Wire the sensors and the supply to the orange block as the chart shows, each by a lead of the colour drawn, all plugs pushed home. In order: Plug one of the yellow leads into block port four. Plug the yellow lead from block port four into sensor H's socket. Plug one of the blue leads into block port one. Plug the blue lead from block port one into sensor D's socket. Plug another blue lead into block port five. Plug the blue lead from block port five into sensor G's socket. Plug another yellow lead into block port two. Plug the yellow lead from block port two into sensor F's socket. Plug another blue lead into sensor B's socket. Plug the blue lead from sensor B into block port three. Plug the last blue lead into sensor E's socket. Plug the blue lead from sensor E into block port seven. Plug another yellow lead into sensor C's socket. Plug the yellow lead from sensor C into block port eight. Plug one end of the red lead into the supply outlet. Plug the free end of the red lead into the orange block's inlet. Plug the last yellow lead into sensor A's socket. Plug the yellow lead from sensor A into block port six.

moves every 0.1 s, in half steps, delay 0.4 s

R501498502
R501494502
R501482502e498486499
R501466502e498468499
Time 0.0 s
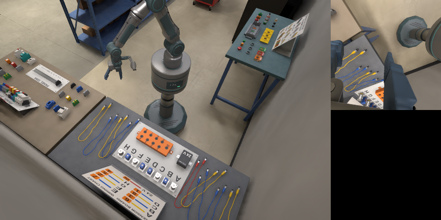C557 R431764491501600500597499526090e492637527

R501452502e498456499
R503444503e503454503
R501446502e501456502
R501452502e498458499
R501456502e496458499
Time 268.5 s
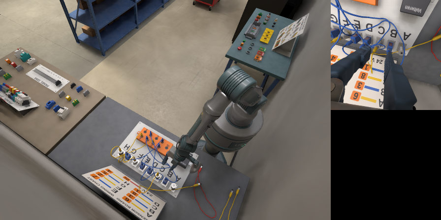C557 R525773329474595482579510440038e575626364

R533494497512502493500
R561492491520506487500
R585492485528510481500
R592494483528512478500
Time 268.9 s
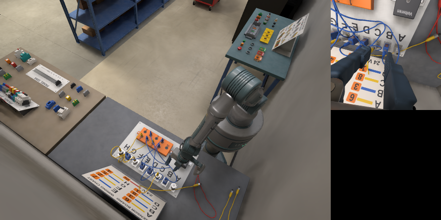C557 R530772328476596487579511440038e578624363

R588498484529512476500
R583500486527512473500
R580502487525512471500
R577504488522514471500
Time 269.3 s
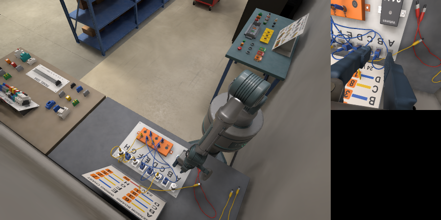C557 R544771325487599505577513437038e585624356

R572508490521514470500
R568514490519514468500
R558516491519512471500
R544514493513510477500
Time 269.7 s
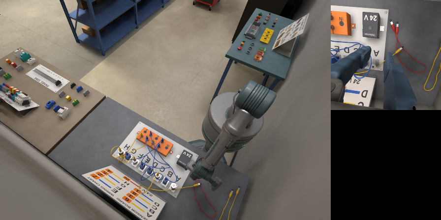C557 R561772321507597523573511432038e587628348

R528508498509508484500
R513502503
hold
hold
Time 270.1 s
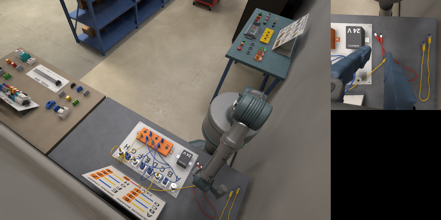C557 R572775319527590534569507428038e585636340

hold
R502498501
R502500501500500500492
R501514493
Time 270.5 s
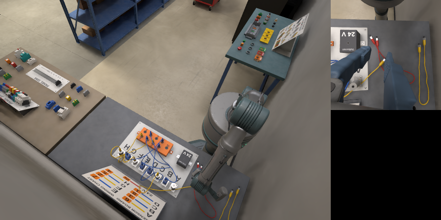C557 R574775319531589535567505426038e584638339

R500528484498502499500
R500534482494512495500
R502532488488524493500
R503528497486532492500
R503528500487532490500
R502530497487532491500
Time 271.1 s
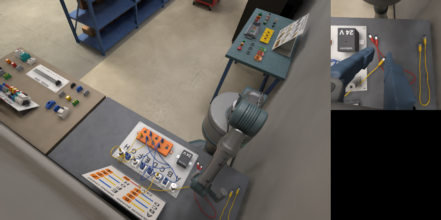C557 R574779316532589534567505426030e582643337

R503532495488534492500
R504532498488534493500
R504534498490532494500
R502538501496522495500
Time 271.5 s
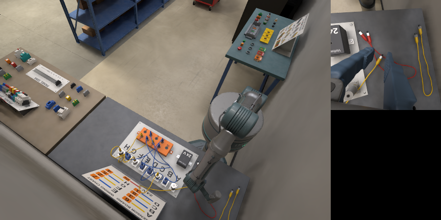C557 R574786315543588519549494413030e575646339

R502540501500510496500
R502528501
hold
R501498503
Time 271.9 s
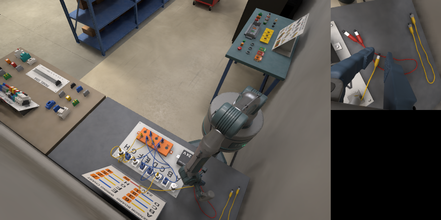C557 R574794314550587502527486405030e568652341

hold
hold
hold
R503504503502498490491
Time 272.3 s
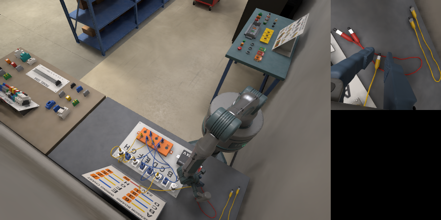C557 R574799313552586501525486404030e567655340

R503512503506496481500
R502516505507494475500
R502514505507494475500
R504514506508494475500
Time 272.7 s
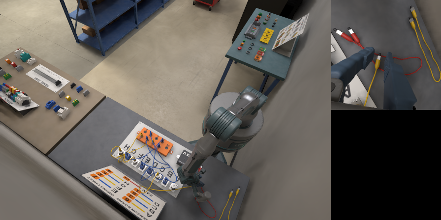C557 R575799314553585502525486404030e566656339

R506516505507494477500
R504522505503496486500
R502526504
R501522503
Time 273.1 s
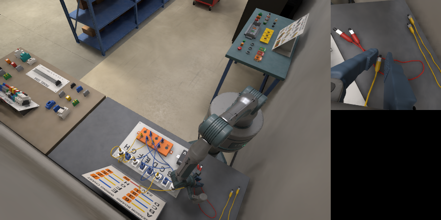C557 R575802314567573509527487405021e561669338

R502518501
R502514501
R502510504
hold
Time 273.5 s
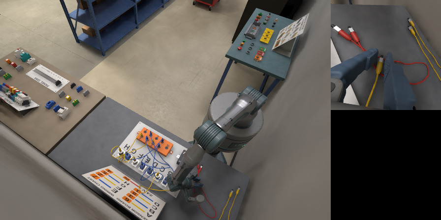C557 R575808314572569511528486405021e559677336

hold
R502500501500500500480
hold
hold
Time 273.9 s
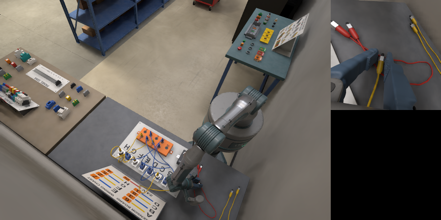C557 R575810314572569511528486405020e558679336

hold
hold
hold
R501494503
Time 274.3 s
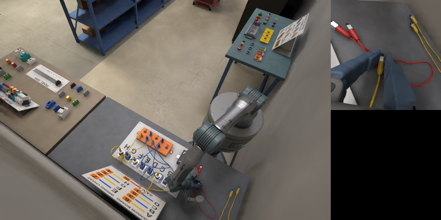C557 R575810314572569511528487405013e558680336

R501484503
R501472503
R502464501
R503470502
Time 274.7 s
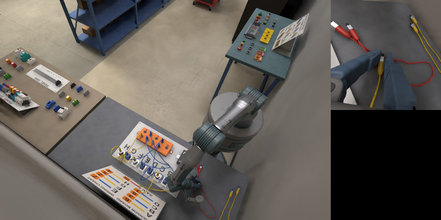C557 R575810314572569511528487405013e558679336

hold
R502494504
hold
hold
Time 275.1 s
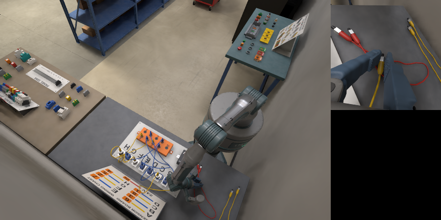C557 R575804314572569511528486405013e559674337

hold
hold
R502498504
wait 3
R525496505499492497500
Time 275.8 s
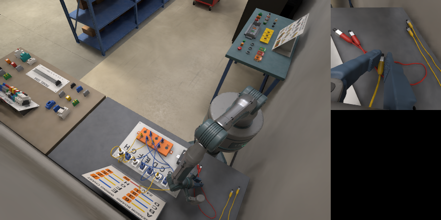C557 R575804314572569511528486405013e559674337

R550496509500484496500
R575496512503476495500
R585494515503472492500
R575494514503476492500
R553498512502482494500
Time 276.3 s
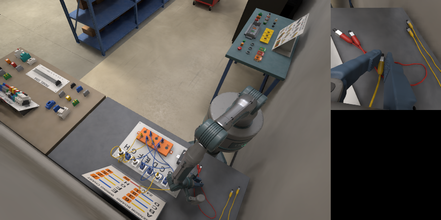C557 R578804315572568513531486406013e562674335

R527512506500490497500
R510524504
R503526503
R501520501
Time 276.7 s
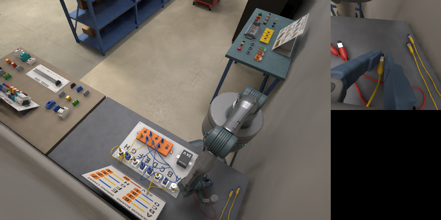C557 R593803317571564527546486412013e570674327

R501510501
R501504501500500500511
hold
hold
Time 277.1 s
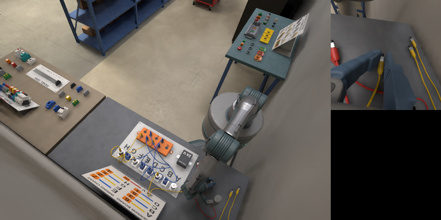C557 R595808318571564530548486414013e570678326

hold
R501494501
R503484503
R501470504
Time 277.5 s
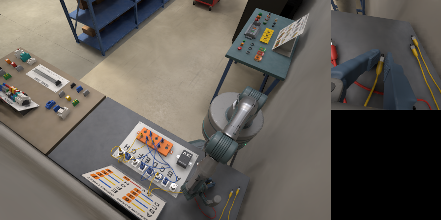C557 R595809318571563530548486414024e570679326

R501454504
R501444504500500500514
R501442501
R501448501
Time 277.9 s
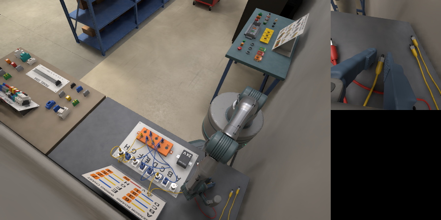C557 R595807317571564530548486414024e570677326

R501468501
R503486503
hold
hold
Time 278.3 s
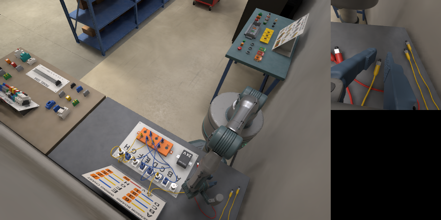C557 R595797318571564529548486414037e572667329

hold
hold
R490498498506502495500
R479498492512504486500
R469506491519504479500
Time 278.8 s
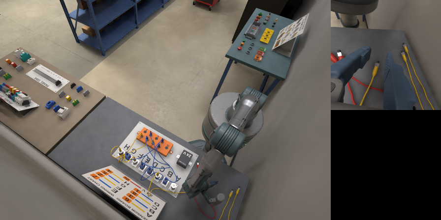C557 R596794318571564530548486414038e572666329

R469512491523502478500
R479516495520500481500
R490514498516498485500
hold
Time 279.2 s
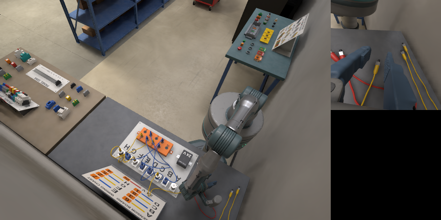C557 R592795316577555533546489412038e569674328

R501502504503500497500
hold
hold
R508508503499500501483
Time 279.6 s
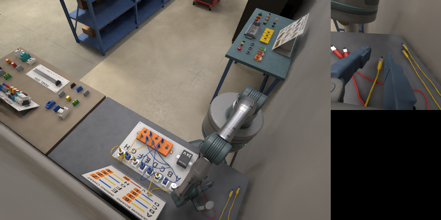C557 R588798315582542539545494411038e566688327

R517520503
R524528505
R521528505501502501500
R514528503
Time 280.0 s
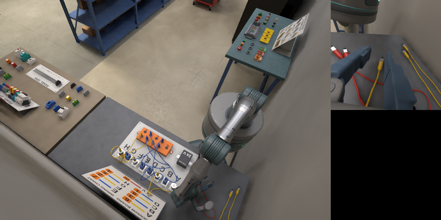C557 R589799315582542539545494411038e566689327

R506524503
R501520501
R502516504
R500510503
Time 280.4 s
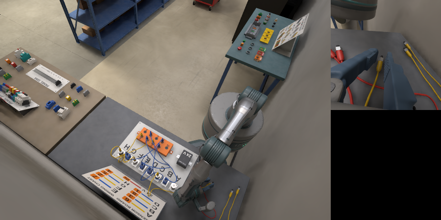C557 R592805315582542538544495411021e567693325

R500508506
hold
hold
R502500504500500500479
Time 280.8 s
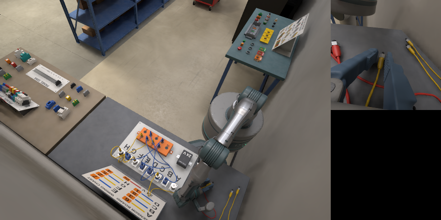C557 R592809315582542538544495410021e567697325

hold
hold
hold
hold
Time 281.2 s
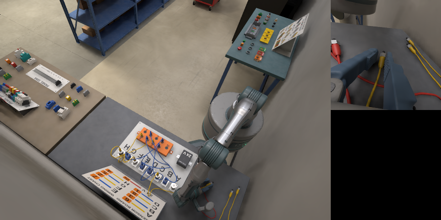C557 R592809316582542538544495410021e566697325

hold
R502498504
R502488504
R502476504
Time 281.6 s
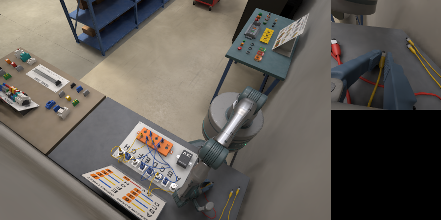C557 R592809316582542538544495410012e566698325

R501456501
R501446501
R501458501
hold
hold
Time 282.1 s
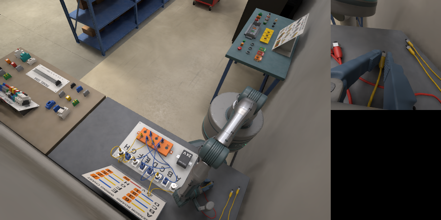C557 R592805316582542538544495410012e567693326

hold
R493474502497500503500
R485450502495498509500
R476434502492490520500
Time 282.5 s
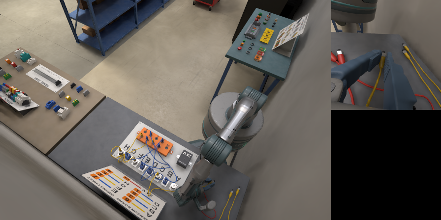C557 R592800316582542538544495410012e567689326

R472434504492484527500
R470432502490480531500
R469432502491480533500
R466430503490480532500
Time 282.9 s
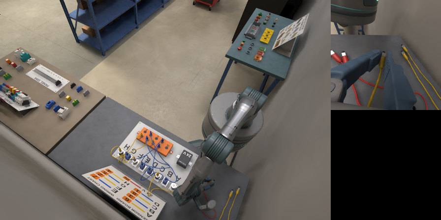C557 R589793316578549539547495412012e568678327

R464430502487480532500
R463432501487482533500
R462432498487482532500
R460432498484484533500
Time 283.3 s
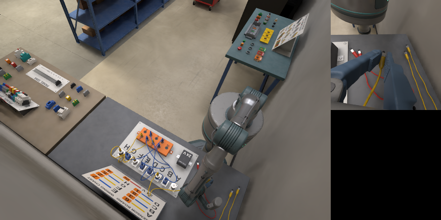C557 R583779316559568544559501419012e576657331

R457432498483484533500
R456432499483484532500
R457432496482484532500
R455430494482486532500
